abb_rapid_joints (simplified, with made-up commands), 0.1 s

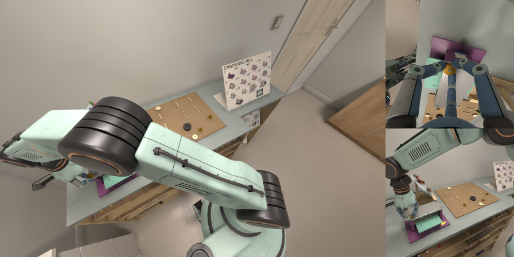R joints -53 47 70 -5 61 66, 373 498 122, 0 0 -100, 98 -18 0, 19, tips 0 -17 146, 16 3 146, -13 14 146. Torso joints 309. Base. Camera 33 176 691, 50 -27 -82, -47 -88 0
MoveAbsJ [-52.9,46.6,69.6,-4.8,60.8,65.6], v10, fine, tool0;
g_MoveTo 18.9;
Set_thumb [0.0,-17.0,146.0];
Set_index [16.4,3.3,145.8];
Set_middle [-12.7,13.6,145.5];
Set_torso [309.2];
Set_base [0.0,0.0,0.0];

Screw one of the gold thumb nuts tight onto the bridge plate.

MoveAbsJ [-52.6,46.5,69.9,-4.2,60.6,77.5], v30, fine, tool0;
g_MoveTo 3.9;
Set_thumb [0.0,-7.0,142.1];
Set_index [-1.6,5.3,138.8];
Set_middle [-5.7,-3.4,138.5];
